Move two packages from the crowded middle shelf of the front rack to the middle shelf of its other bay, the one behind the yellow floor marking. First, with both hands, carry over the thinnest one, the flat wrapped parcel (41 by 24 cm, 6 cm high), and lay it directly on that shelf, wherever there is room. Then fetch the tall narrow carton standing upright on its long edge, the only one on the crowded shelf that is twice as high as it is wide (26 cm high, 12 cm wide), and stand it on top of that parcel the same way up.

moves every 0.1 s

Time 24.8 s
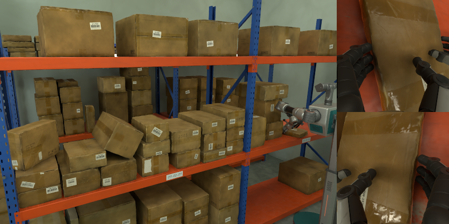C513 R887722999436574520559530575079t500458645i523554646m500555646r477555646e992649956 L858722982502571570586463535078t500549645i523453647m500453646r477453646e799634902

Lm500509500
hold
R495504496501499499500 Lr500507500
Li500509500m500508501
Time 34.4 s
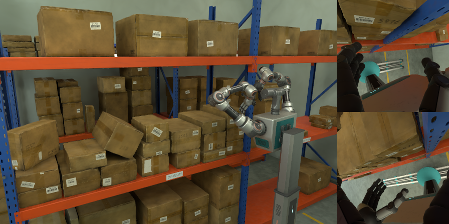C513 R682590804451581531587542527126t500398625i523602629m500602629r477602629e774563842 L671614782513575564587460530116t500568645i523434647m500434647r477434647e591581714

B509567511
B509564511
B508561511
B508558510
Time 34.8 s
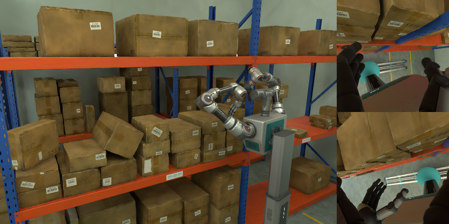C513 R655590789450582530586542530126t500398625i523602629m500602629r477602629e745563829 L645614766511575565585459532116t500568645i523434647m500434647r477434647e567581695

B509554509
B509549509
B508545508
B507541507
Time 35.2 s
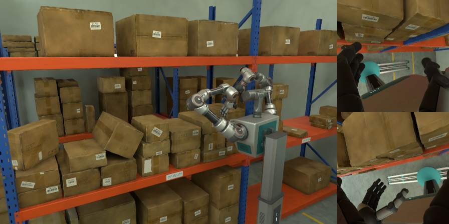C513 R634590777450582528585542532126t500398625i523602629m500602629r477602629e723563819 L625614754509575565585459535116t500568645i523434647m500434647r477434647e548581680

B507536506
B506530506
B505525505
B504519503
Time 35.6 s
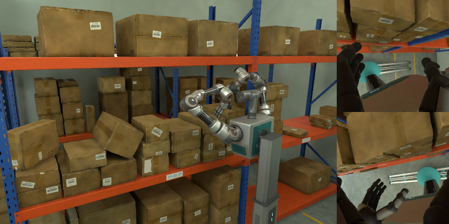C513 R622589769449582528585541533126t500398625i523602629m500602629r477602629e709563813 L613614746508575565584459536116t500568645i523434647m500434647r477434647e537581671

B503513502
B502508501
B501504501
B500503503
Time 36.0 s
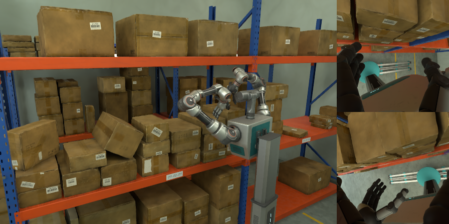C513 R619590768449582527585542534126t500398625i523602629m500602629r477602629e704563811 L610614745508575565584460536116t500568645i523434647m500434647r477434647e533581668

B501505508
B503509513
B503514519
B504518524
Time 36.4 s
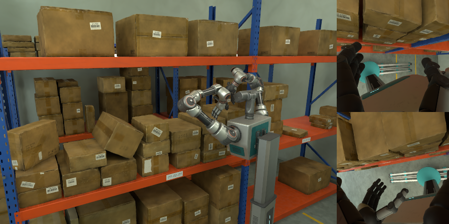C513 R613590764447581525583542537126t500398625i523602629m500602629r477602629e697563811 L605614741505576565582460540116t500568645i523434647m500434647r477434647e531580662

B506521528
B507525532
B508529537
B510533542
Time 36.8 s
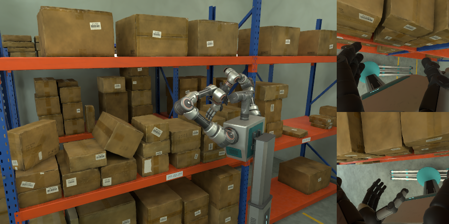C513 R596590753445581519578542546126t500398625i523602629m500602629r477602629e677563808 L591614729498575566578460549116t500568645i523434647m500434647r477434647e526581643

B513536546
B516540549
B519543552
B523546556
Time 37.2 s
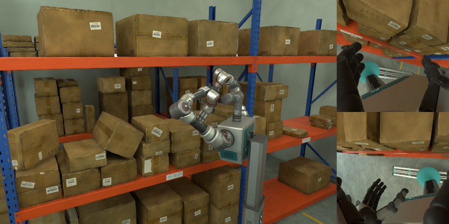C513 R571590734443581511571542557126t500398625i523602629m500602629r477602629e643563801 L569614709488575565569460560116t500568645i523434647m500434647r477434647e519581616

B526549560
B530551562
B535552564
B539553567
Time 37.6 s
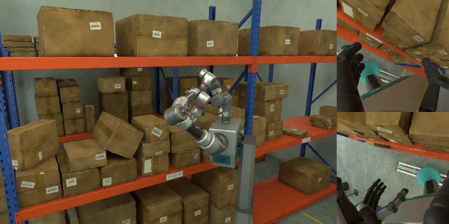C513 R540589707442581500558542570126t500398625i523602629m500602629r477602629e599563788 L542614683476575561557460572116t500568645i523434647m500434647r477434647e512581582

B543553569
B547552570
B551551571
B555549571
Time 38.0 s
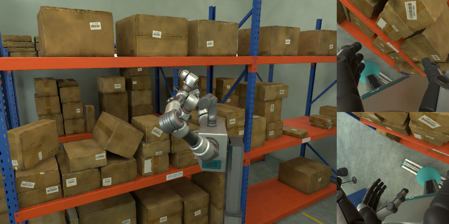C513 R506590675444582487542542581126t500398625i523602629m500602629r477602629e548563766 L514614652463575555540460582116t500568645i523434647m500434647r477434647e506581547

B558546572
B560543572
B562539572
B563535571
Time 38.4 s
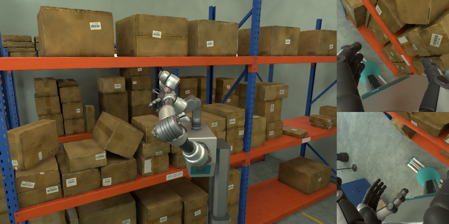C513 R475590641448582475523542588126t500398625i523602629m500602629r477602629e497563739 L488614620452575545521460589116t500568645i523434647m500434647r477434647e504581516

B563531570
B563526568
B562522567
B560518565
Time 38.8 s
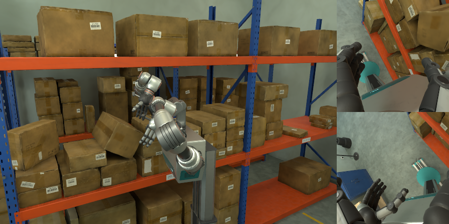C513 R450590610454582465505542591126t500398625i523602629m500602629r477602629e452563708 L467614592444575535502460591116t500568645i523434647m500434647r477434647e505581492

B557514562
B554511559
B550508556
B547505553
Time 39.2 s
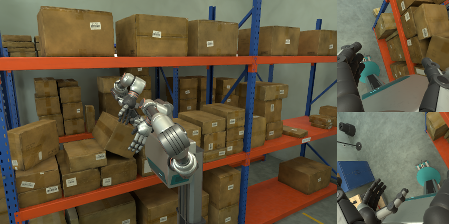C513 R434590584461582457489542590126t500398625i523602629m500602629r477602629e417563680 L454614569439575524486460590116t500568645i523434647m500434647r477434647e509581477

B543502550
B539500546
B534500542
B530499537
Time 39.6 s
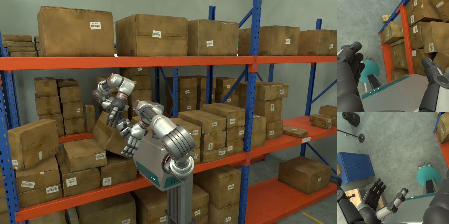C513 R424590566467582452476542588126t500398625i523602629m500602629r477602629e393563657 L445614554436576515473460588116t500568645i523434647m500434647r477434647e513581469

B526497533
B522498528
B518498524
B513497519
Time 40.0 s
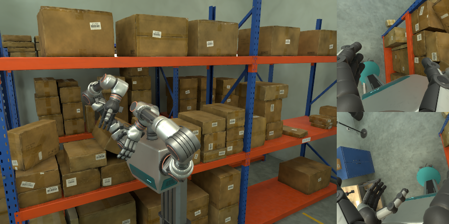C513 R420590555471582450469542586126t500398625i523602629m500602629r477602629e380563642 L442614545435575510466460585116t500568645i523434647m500434647r477434647e517581466

B510498514
B506499508
hold
hold
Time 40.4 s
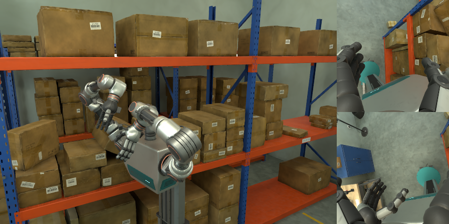C513 R419590553472582449467542585126t500398625i523602629m500602629r477602629e376563638 L441614543435575509464460584116t500568645i523434647m500434647r477434647e518581465

hold
hold
hold
hold
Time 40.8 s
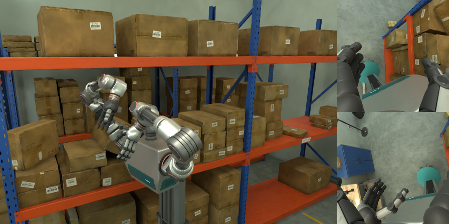C513 R419589553472581449467542585126t500398625i523602629m500602629r477602629e377563638 L442614544435575509465460584116t500568645i523434647m500434647r477434647e518581466

R494505498501502501500t500503502i500497501m500497501r500498501 L502499498
R488511497501505502500t500508507i500491505m500491505r500491505 L506498497500501500500
R481518495501509504500t500512510i500487508m500487508r500487508 L510497495500502499500
R474523494502512505500t500511509i500487508m500487508r500487508 L513497494500502499500
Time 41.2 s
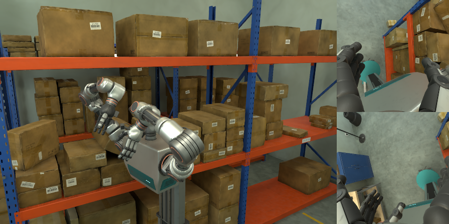C513 R414594552466581452473540588126t500403630i523594634m500594634r477594634e376563638 L444613543435576510466460585116t500568645i523434647m500434647r477434647e520582464

R466528493503514506500t500511509i500493505m500495504r500493505 L516496492499502499500
R461530493503516507500t500504503i500495503m500495503r500495503 L518495491499503499500
R459529495503517508500t500504503i500497502m500497502r500497502e501499492 L519495490499503499500
R458528496503517508500t500502501i500499501m500498501r500499501e501499491 L520495490499503499500
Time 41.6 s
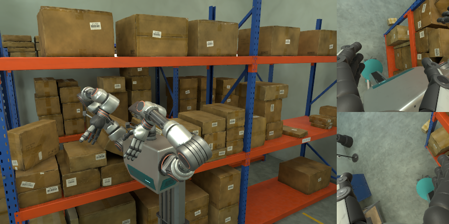C513 R395608549446578468493534594126t500412637i523585639m500585639r477586639e375564634 L453611538437577511469461587116t500568645i523434647m500434647r477434647e527587461

R457526499503517507500t500505503i500498501m500498501r500498501e499501490 L521495490499503499500
R456524502502517507500t500499500i500501500m500501500r500501500 L521495490499503499500
R455522504502517508500t500503502i500498501m500499501r500498501 L521496490499503499500
R453520507501517508500t500500501i500499501r500499501 L521496491499503499500
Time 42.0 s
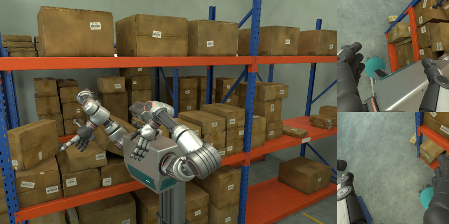C513 R375618550432572486513531594126t500414638i523585640m500585640r477585640e374565630 L463609534438577513473463589116t500568645i523434647m500434647r477434647e535593459

R452517510501518507500 L522496490499503500500
R452515513500518506500 L522496490498503500500e524515498
R453511517499517506500t500501500 L523497490498503501500
R453507521498517505500e491507509 L523497490498503501500
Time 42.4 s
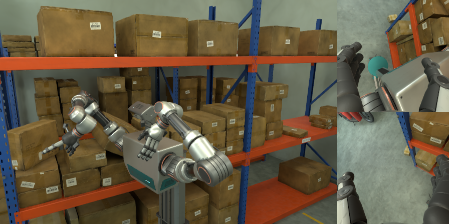C513 R354624557425566504534534588126t500414639i523584641m500584640r477584640e369569630 L473607530437577514478465591116t500568645i523434647m500434647r477434647e545600458

R453504524498517504500e491507513 L522497491498503501500
R454502527497516503500e490508516 L521498491499502501500
R456500530496516502500e490510521 L520499492499502501500
R457497532495515501500e491511524 L519499492498502502500
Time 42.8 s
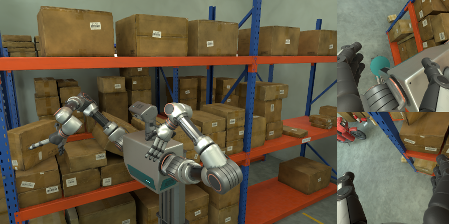C513 R334625569426564519553539575126t500415639i523584641m500584640r477584641e365572637 L482606526436575515482466592116t500568645i523434647m500434647r477434647e554608458

R459495534495515501500 L519499492498502502500
R461493535494514500500 L518499493498502502500
R463492537493514499500 L518500493498502502500
R464490538493514499500 L517500493498501503500
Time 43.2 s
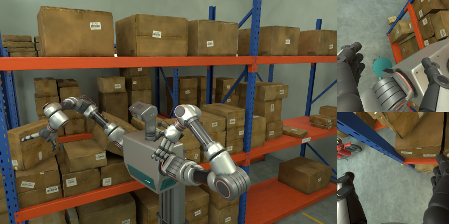C513 R317622585432568528568545558126t500415639i523584641m500584640r477584641e361578650 L490606523433573515486468594116t500568645i523434647m500434647r477434647e562616460

R466490539492513498500e498511529 L516500494499501503500
R467489540491512498500e498513529 L515501494499501503500
R468488541491512497500e493521528 L514501494498501503500
R469488542491512496500e493521525 L514501494498501503500
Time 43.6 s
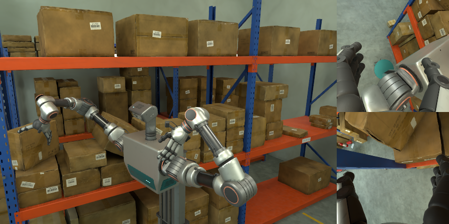C513 R302617602441575530580547538126t500415639i523584641m500584640r477584641e359585662 L497606520430570514489470595116t500568645i523434647m500434647r477434647e570624463

R470488543490512496500 L513501495498501502500
R471487543490512496500 L512502495498501502500
R472487544490512496500 L512501495499501503500
R473486544489511496500 L513501495499500504500
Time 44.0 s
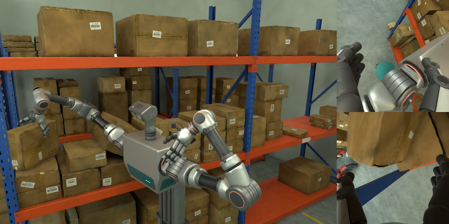C513 R289612621453584527588545515126t500415639i523584641m500584640r477584641e358592671 L502607518427567514491471595116t500568645i523434647m500434647r477434647e576631467

R474485544489511495500e498511509 L513502495498500503500
R475486545489511494500 L512502496498501503500
R475487546488511494500 L510502496499501503500
R475487545488511495500 L509502496499500503500
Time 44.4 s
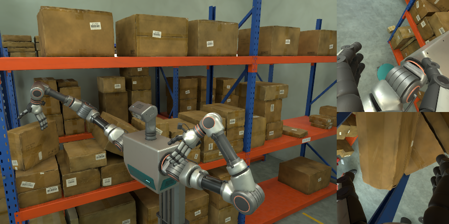C513 R278606641465592517593536492126t500415639i523584641m500584640r477584641e357595673 L507607516424563513493473596116t500568645i523434647m500434647r477434647e582638471

R478488541490509495500 L509502496499500503500
R482489535491508496500 L508502496499500503500
R487491525493506497500 L506501497
R492494516496504498500 L504501498499500501500
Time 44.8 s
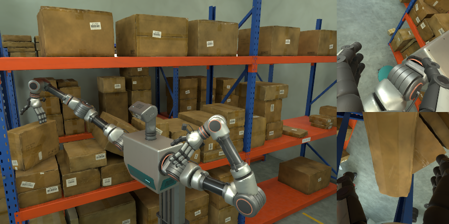C513 R272602655474596507594527478126t500415639i523584641m500584640r477584641e355592666 L510608515421561512494474596116t500568645i523434647m500434647r477434647e585643475

R495497507
hold
hold
hold
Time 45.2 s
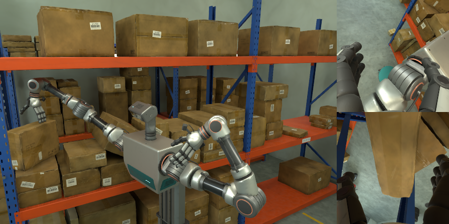C513 R271602656474596507593527477126t500415639i523584641m500584640r477584641e355591663 L510608515421561511495475597116t500568645i523434647m500434647r477434647e585644475

R498506504
R496513508
R494520512500499499500
R493524513500499498500
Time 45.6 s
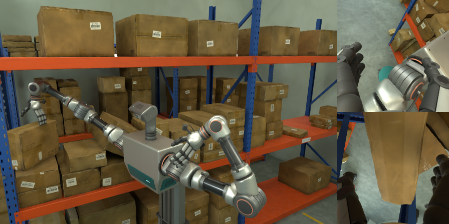C513 R269608660475596507594526478126t500415639i523584641m500584640r477584641e354594666 L510608515421561511495475597116t500568645i523434647m500434647r477434647e585644475

R494524510499500497500
R497522505499500497500t500502502i500497502m500498502r500497502
R499519501499500497500t500505503i500494503m500495503r500495503
R500515499t500505503i500495503m500495503r500495503 L501500499
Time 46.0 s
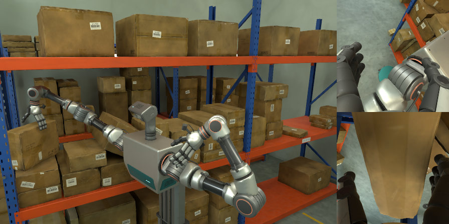C513 R267617662479598506595522477126t500417641i523581643m500582642r477581643e352599669 L510608515421561511495475597116t500568645i523434647m500434647r477434647e585644475

R500509499500500499500t500507503
Rt500502501i500499501
Rt500503501m500498500r500498500
Rt500507503i500496501m500496502r500496502
Rt500502501i500495502
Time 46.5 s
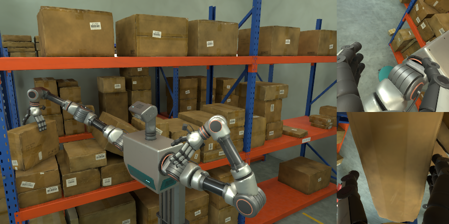C513 R267619661479598506595522477126t500424644i523577644m500577644r477577645e352600670 L510608515421561511495475597116t500568645i523434647m500434647r477434647e585644475

Rt500501501i500496502
Rt500500501i500497502m500497502r500497502
Rt500502501i500492501m500497501r500497501
Rt500504501i500493501m500497501r500497501
Ri500499500m500494500r500494500
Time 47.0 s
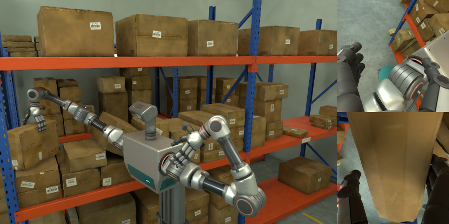C513 R268619661479598506595522477126t500426645i523572646m500573646r477572647e352600670 L510608515421561511495475597116t500568645i523434647m500434647r477434647e585644475

Rt500503500i500500501m500494500r500495500
Rt500505500i500500501m500499500r500500501
Rm500501501r500501501
Rt500504500
Rt500503500r500499500
Rt500501500
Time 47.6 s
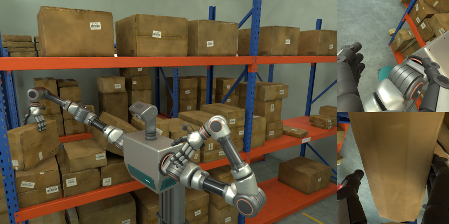C513 R268619661479598506595522477125t500432645i523574646m500574646r477574646e352600670 L510608515421561511495475597116t500568645i523434647m500434647r477434647e585644475

Rt500510503i500491503m500491503r500492503
Rt500522504i500485504m500484504r500486504
Rt500530504i500480505m500480505r500481505
Rm500482505
R498501501t500530503
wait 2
R498497500m500482504
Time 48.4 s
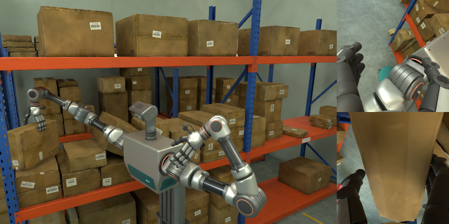C513 R268618661479598506595521477120t500434646i523572647m500571647r477571647e352600670 L510608515421561511495475597116t500568645i523434647m500434647r477434647e585644475

R499493499
R503491495
R509490489
R516490483
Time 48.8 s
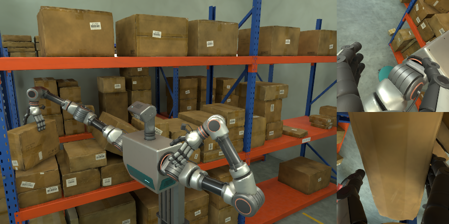C513 R269617659479598506595522477119t500434646i523571647m500571647r477570647e353599670 L509608515422561511494475597116t500568645i523434647m500434647r477434647e585644475

R520491479
R520494477
R519492477
R515494481
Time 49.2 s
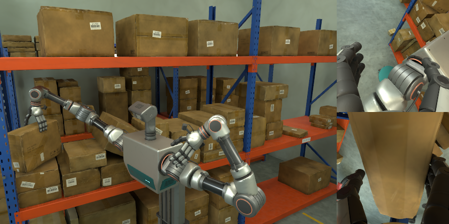C513 R275616651479597507595522477119t500433646i523571647m500570647r477570647e354601675 L510608515421561511494475597116t500568645i523434647m500434647r477434647e585644475

R512497485499499499500
R509500492
R506505498t500523503i500488503m500488503r500489503
R503504499t500508502i500496501m500496501r500496501
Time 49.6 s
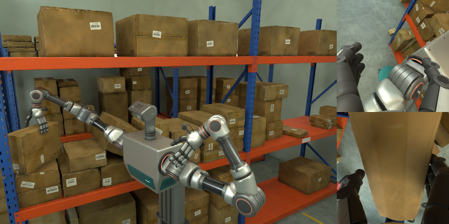C513 R278618648479598505595522477120t500433646i523571647m500570647r477570647e354603677 L510608515421561511495475597116t500568645i523434647m500434647r477434647e585644475

R502500498t500499500i500501500m500501500r500501500
Rt500499500i500502500m500502500r500502500
Rt500500501i500502500m500502500r500502500
Rt500500501i500503500m500503500r500503500
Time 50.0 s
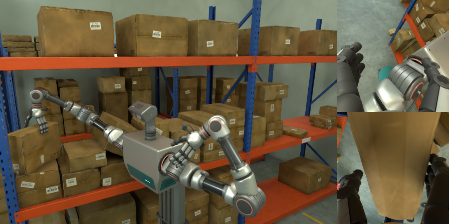C513 R279618647479598505595521478126t500429646i523573647m500573647r477572647e354603677 L510608515421561511495475597116t500568645i523434647m500434647r477434647e585644475

Rt500494499i500505497m500505497r500505497
R500501501t500488495i500510494m500510494r500511494
Rt500481489i500513492m500513492r500513491
Rt500487493i500509495m500509495r500510494
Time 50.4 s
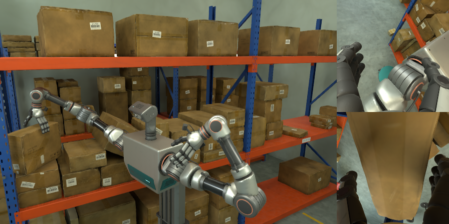C513 R279618647479598506595521478126t500416640i523584641m500583641r477583641e354603677 L510608515421561511495475597116t500568645i523434647m500434647r477434647e585644475

Rt500493495r500504497
hold
hold
Rt500499500
R500499500
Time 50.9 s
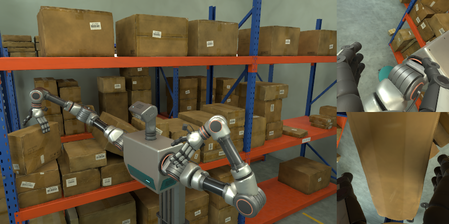C513 R279618647479598506595521478126t500412637i523586640m500586640r477585639e354603677 L510608515421561511495475597116t500568645i523434647m500434647r477434647e585644475

R500494500
R500488500e503489494
R502480499499500501500
R506474499499500502500
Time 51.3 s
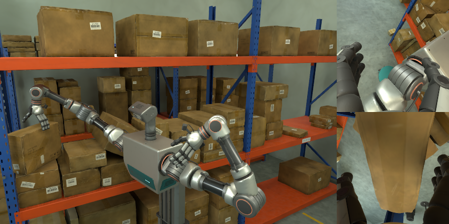C513 R279613647479598505595522478126t500412638i523586640m500586640r477585639e355599675 L510608515421561511495475597116t500568645i523434647m500434647r477434647e585644475

R510473498498500503500
R512475498496500504500
R510481499496500503500
R506488500498500502500
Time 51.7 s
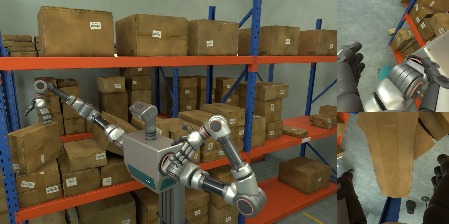C513 R284602646474597500594525477126t500412638i523586640m500586640r477586639e358596676 L510608515421561511495475597116t500568645i523434647m500434647r477434647e585644475

R502494499
hold
R500500499
hold
